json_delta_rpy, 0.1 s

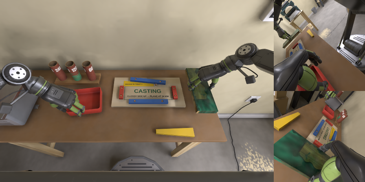R 476 -315 862, 1 -1 -100, 0 100 -1, 85, tips 15 -2 125, 23 99 126, 6 97 125, -10 40 59, -21 41 54. L 333 270 890, 1 0 -100, 18 98 0, 54, tips 15 -12 124, 23 -82 125, 6 -81 125, -10 -40 66, -22 -39 60. Base. Head 0 56. Camera 94 -1 1396, 56 0 -83, 0 -100 0

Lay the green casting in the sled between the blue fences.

{"right": {"position": {"x": 0.6, "y": 13.4, "z": 1.3}, "rotation": {"roll": -0.1, "pitch": 0.0, "yaw": -5.1}, "grip": 0.73}, "left": {"grip": 0.57}}
